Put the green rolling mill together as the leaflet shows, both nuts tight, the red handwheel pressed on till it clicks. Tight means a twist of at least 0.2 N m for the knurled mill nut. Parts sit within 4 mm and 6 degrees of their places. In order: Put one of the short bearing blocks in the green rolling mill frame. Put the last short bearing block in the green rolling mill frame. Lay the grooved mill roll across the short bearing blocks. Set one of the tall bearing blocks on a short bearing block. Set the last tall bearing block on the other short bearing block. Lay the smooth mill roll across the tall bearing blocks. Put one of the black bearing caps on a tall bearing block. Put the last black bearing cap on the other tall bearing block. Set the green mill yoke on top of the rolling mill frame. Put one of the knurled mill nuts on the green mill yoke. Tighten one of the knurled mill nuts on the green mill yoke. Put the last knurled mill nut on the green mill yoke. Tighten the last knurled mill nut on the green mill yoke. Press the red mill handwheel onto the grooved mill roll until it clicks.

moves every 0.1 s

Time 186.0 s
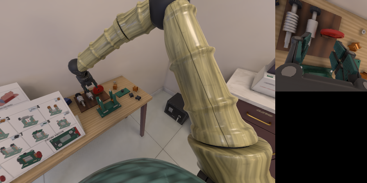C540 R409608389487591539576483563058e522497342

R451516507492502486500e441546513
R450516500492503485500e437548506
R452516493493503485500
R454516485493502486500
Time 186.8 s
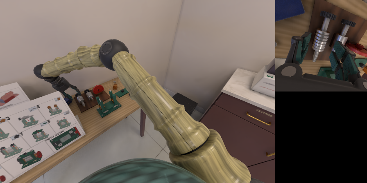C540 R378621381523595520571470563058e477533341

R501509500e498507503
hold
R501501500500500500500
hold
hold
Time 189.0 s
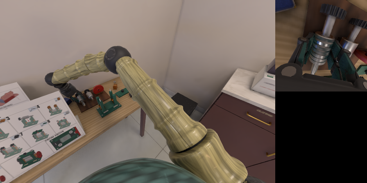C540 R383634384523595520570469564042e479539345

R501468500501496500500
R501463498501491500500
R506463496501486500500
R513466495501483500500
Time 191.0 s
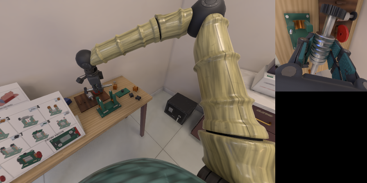C540 R436595370483593533460463584042e557504352

R528501492501482500500
R523510493500483500500
R513517496500487500500
R505517498500491500500
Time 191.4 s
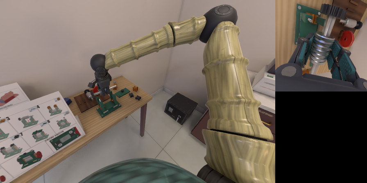C540 R444600368476593529442463572042e571509354

R500514499500495500500
R500510499
hold
R500499498
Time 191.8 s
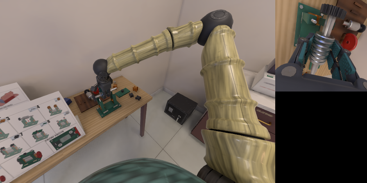C540 R444605368476593528440463571042e571512356

hold
hold
R501499499500499501500
R501502499
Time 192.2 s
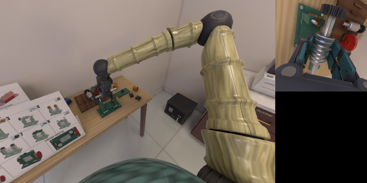C540 R444606368475593527439463570042e572513356

R500509499501499501500
R500517499
R500526499
R500529499
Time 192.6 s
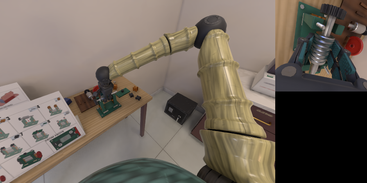C540 R444616368474592528439462569042e570516359

R501526499
R501519499
R500514498
R500511499
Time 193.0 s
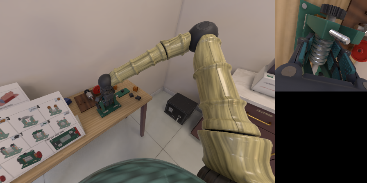C540 R444625368474592528439462569042e567521361

R500508499
R501505499
hold
hold
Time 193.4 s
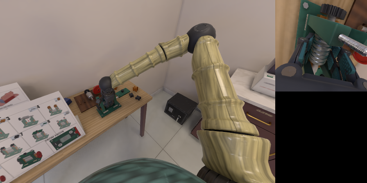C540 R444628368475592528439462570042e566522362

hold
R499500500500500500513
hold
hold
hold
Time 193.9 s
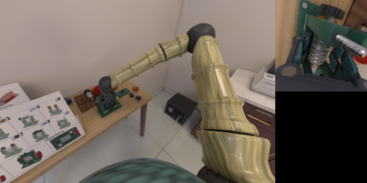C540 R444628368475592528439462570055e566522362

R501494499
R500482499e508496497
R500467499e511489493
R500454500e512480488
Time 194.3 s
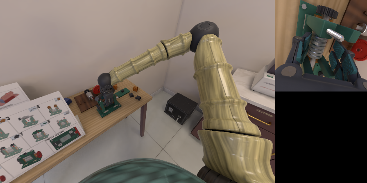C540 R444621368474592528439462570055e568520361

R499448500499502501500e512476485
R500451500498506501500e510479486
R500460501496510501500e506483489
R500470502495515502500
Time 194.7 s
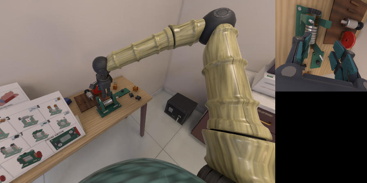C540 R444600368475593528446463576055e572511355

R499476503495517503500
R499477507495518504500
R500480513494518504500
R500483518495518504500
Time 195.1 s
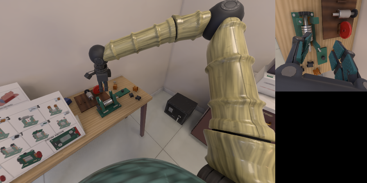C540 R444590371477594526470468590055e573506352

R499488521496518505500
R499492523496518505500
R500497525496518506500
R500500526497518506500
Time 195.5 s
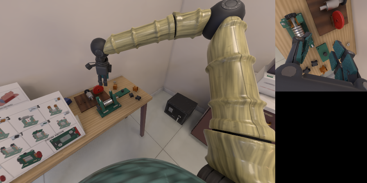C540 R444587381477594526498473596055e573506352

R499501526498519506500
R499502525498519506500
R499504525498518506500
R500505525499518507500
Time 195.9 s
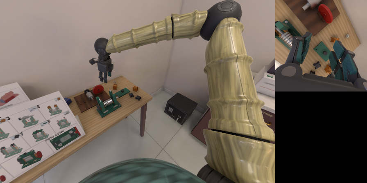C540 R443588392477593529527477593055e571507353

R500505525500518507500
R500506525500518506500
R499507524500518506500
R500509524501518507500
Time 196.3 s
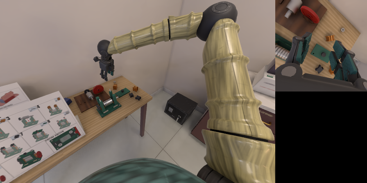C540 R443591403477591535554482582055e569508354

R500509524502518507500
R500510523502518506500
R499511523502518506500
R500513523503518506500
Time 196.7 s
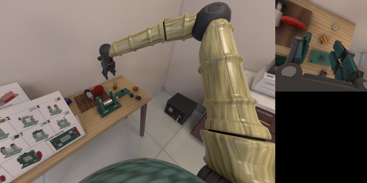C540 R443595414479588543575487564055e565508354

R500514521503518506500
R500515520504518506500e485503503
R500516519504518506500e483504504
R500519517504518505500e480504503
